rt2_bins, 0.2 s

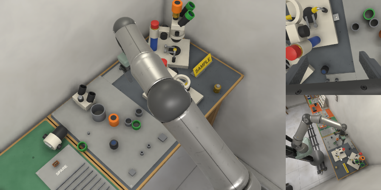R 604 -176 211, -12 -18 -98, 13 97 -20, 95. Base. Camera 113 361 1118, 37 -42 -83, -74 -67 1

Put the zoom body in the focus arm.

0 135 170 125 113 143 165 36 128 128 128
